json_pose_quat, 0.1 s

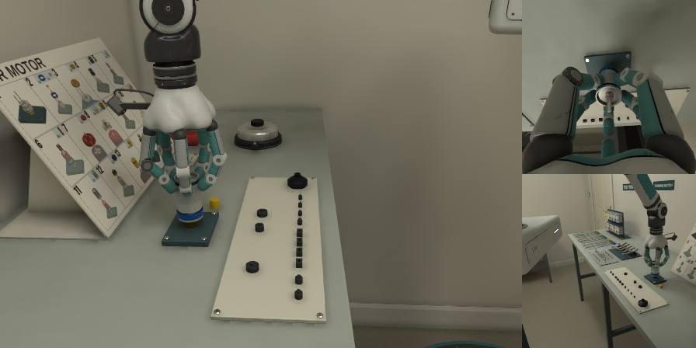R 547 379 937, 0 0 -100, -62 -78 0, 32, tips 0 -25 146, 23 -8 146, 14 19 145, -14 19 145, -23 -8 145. Camera 161 889 1212, 42 -82 -39, -90 -44 -3
{"arm": {"position": [0.547, 0.379, 0.937], "rotation": [0.002, 0.944, -0.330, -0.002], "gripper": 0.032, "thumb": [0.000, -0.025, 0.146], "index": [0.023, -0.008, 0.146], "middle": [0.014, 0.019, 0.145], "ring": [-0.014, 0.019, 0.145], "little": [-0.023, -0.008, 0.145]}}

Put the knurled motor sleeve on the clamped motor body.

{"arm": {"position": [0.548, 0.379, 0.937], "rotation": [0.002, 0.945, -0.328, -0.002], "gripper": 0.033, "thumb": [0.000, -0.026, 0.146], "index": [0.024, -0.008, 0.146], "middle": [0.015, 0.019, 0.145], "ring": [-0.014, 0.020, 0.146], "little": [-0.024, -0.008, 0.145]}}
